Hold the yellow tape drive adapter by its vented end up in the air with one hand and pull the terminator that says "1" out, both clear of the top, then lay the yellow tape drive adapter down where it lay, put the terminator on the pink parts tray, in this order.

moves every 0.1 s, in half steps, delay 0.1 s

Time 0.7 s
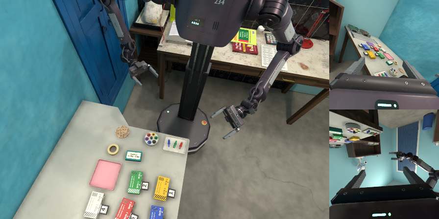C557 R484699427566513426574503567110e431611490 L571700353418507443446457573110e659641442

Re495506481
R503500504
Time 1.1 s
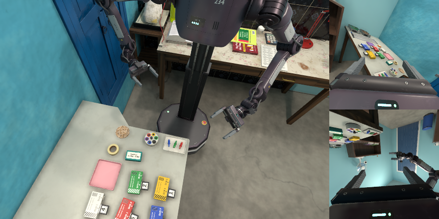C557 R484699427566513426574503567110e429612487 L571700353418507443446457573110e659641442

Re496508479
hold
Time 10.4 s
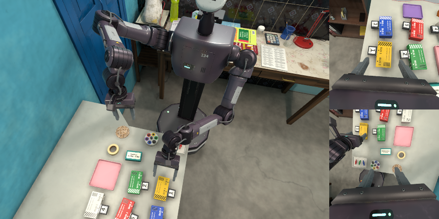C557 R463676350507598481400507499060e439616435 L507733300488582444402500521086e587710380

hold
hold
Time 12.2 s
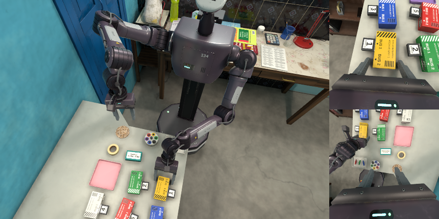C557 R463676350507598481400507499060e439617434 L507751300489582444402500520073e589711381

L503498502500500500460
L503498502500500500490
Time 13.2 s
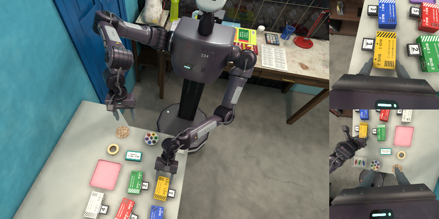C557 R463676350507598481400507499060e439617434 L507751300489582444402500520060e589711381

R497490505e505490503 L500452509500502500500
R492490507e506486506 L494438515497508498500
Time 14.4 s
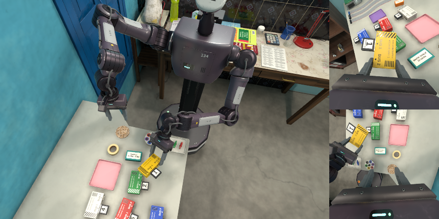C557 R453682352507598481400507498060e439613440 L495725320473572436430531564060e593710379

R507530495 L474480550485534487500
R514526492 L474482550485534487500
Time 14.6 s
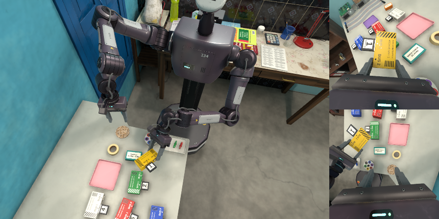C557 R453686352507598481400507499060e438615440 L492722325468570436441538571060e594710378

R518522492 L475482553487534486500
R521518491 L474484554487534486500
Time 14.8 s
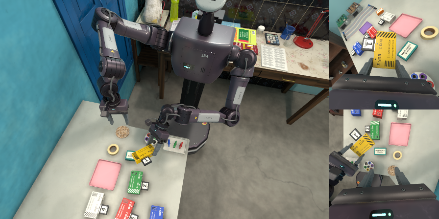C557 R454689350507598481400507499060e438616438 L489721331464568437453545576060e594709377

R523514492498500499500 L473486556485534487500
R523512492 L474488554485534487500e489486487
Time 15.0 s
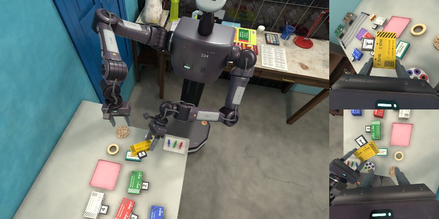C557 R456691349507598481400507499060e438617437 L486719337459567438466552579060e593709378

R522510494 L475488553485534487500e486484488
R522508494 L477490549486532488500e483486490
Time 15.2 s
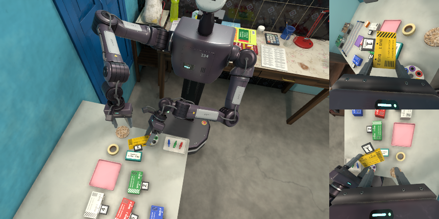C557 R459692348507598480400507499060e438617436 L483718343455566440480558579060e592708376

R519506495 L479490546488530489500e483486490
R516504495 L483492539491524491500e485488494
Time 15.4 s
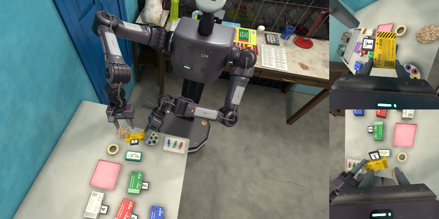C557 R461693347507598480400507499060e439618435 L480718348451565442492563577060e590706375

R515504497 L489494528494516494500e489492496
R515504497 L496498516497508498500
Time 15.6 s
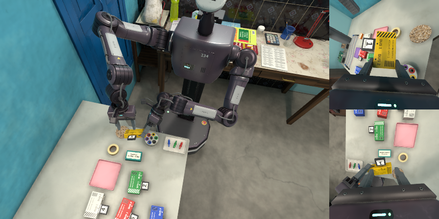C557 R462694347507598480400507499060e439618433 L478717352449565444501565576060e589705374

R513502498
L502496501
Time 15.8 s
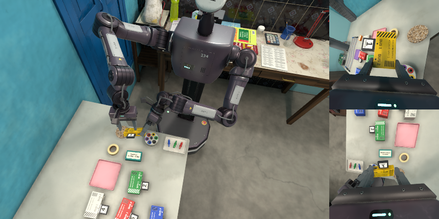C557 R463695346507598480400507499060e439618433 L477717353448565445503566575060e588705374

R504498500
hold
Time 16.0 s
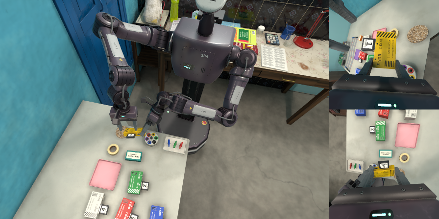C557 R464695346507598480400507499060e440618432 L477717353448565445503566575060e588705374

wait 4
R502498501
hold
hold
R504516497
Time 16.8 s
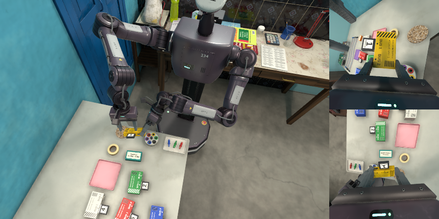C557 R464695346507598480400507499060e440618432 L477717353448565445503566575060e588705374

R505534491
R506544490502500501500
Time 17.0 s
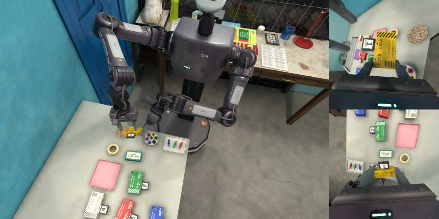C557 R464696346507598480400507499060e440619432 L477717353448565445503566575060e588705374

R506546490
R507538492
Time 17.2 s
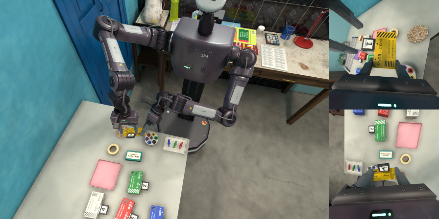C557 R464701344507598481400507499060e440621429 L477717353448565445503566575060e588705374

R504526497
R504512500
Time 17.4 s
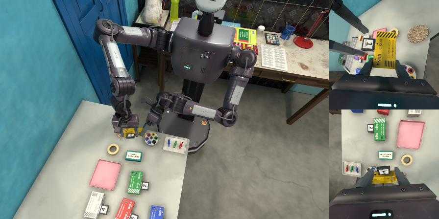C557 R464706343507598481400507499060e440623427 L477717352448565445503566575060e588705374

hold
hold
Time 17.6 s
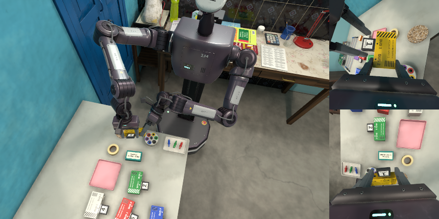C557 R464708343507598481400507499060e440624427 L477717353448565445503566575060e588705374

R502498501500500500460
R502498501500500500460
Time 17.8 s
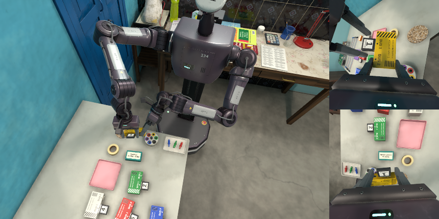C557 R465708343507598481400507499060e440624427 L477717353448565445503566575060e588705374

R503498504500500500460
hold
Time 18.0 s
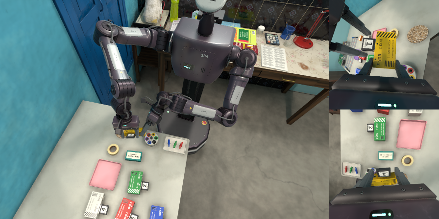C557 R464708343507598481400507499060e440624427 L477717353448565445503566575060e588705374

R502496501499500502460
R502498501499500502460
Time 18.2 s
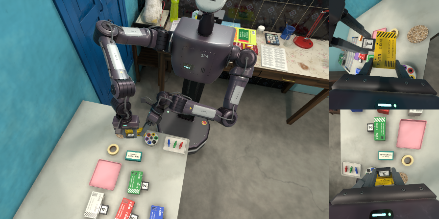C557 R465708343507598481400507498039e439624427 L477717353448565445503566575060e588705374

R502498501500500500490
R502498501500500500490
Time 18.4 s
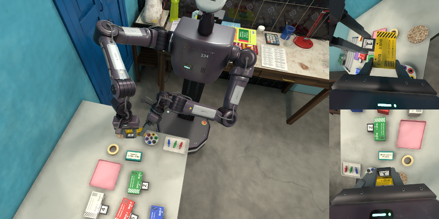C557 R465708343507598481400507498039e439624427 L477717353448565445503566575060e588705374

R502498501500500500490
hold
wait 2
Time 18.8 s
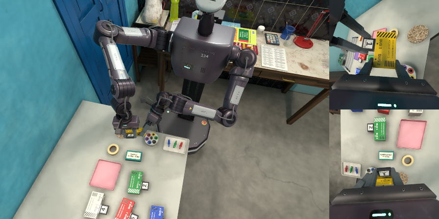C557 R465708343507598481400507498039e439624427 L477717353448565445503566575060e588705374

hold
R502492497
R500488491
R502486488
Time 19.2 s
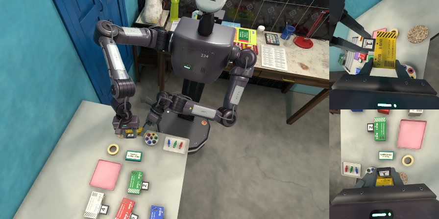C557 R465708343507598481400507498039e440624427 L477717352448565445503566575060e588705374

R501486487
R501484487
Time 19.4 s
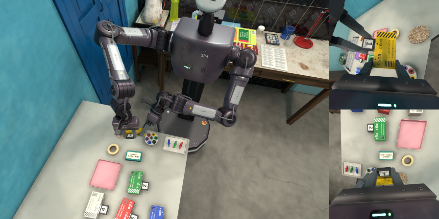C557 R465707342508598482400507498039e440623426 L477716352448565444501566575060e588704374

R500482484
R501480482
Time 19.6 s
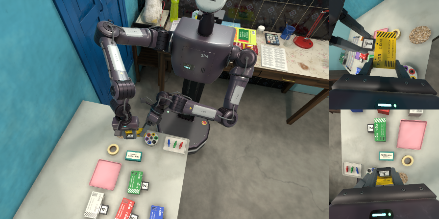C557 R465707341508598483400508499039e441623425 L477716352448564443500566575060e588704373

R498476478 L505506512
R499468469
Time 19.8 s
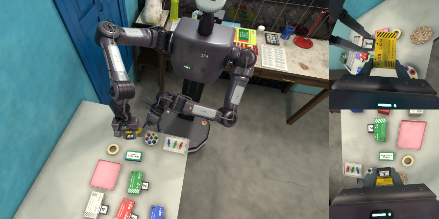C557 R465706341508598484400508499039e442623424 L477716351448564443499567575060e588703373

R497458460
R496444442
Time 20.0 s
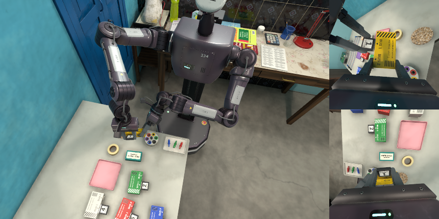C557 R465705339509599485400508499039e443623422 L477715350448563442498567574061e588703372

R496436438
R502460460e542484466
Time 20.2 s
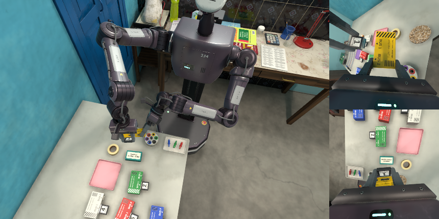C557 R464699333508598482400508499039e446621420 L477717352448565444502566575061e588704374

R501470469499500502500
R503482483
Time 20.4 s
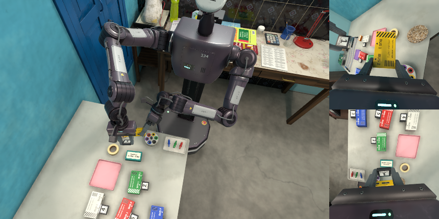C557 R464695328507598481400507499039e450619417 L477717353448565445503566575060e588705374

hold
hold
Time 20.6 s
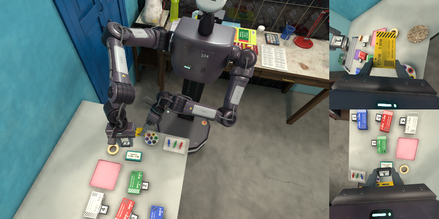C557 R464693326507598481400507498039e453618415 L477717353448565445503566575060e588705374

hold
hold
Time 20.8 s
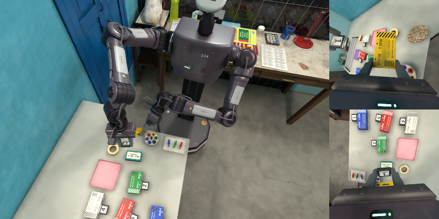C557 R464693326507598481400507498039e453618415 L477717353448565445503566575060e588705374

R496504500500488504500 L509496489503494504500
R489512496501474510500 L515496477506486506500
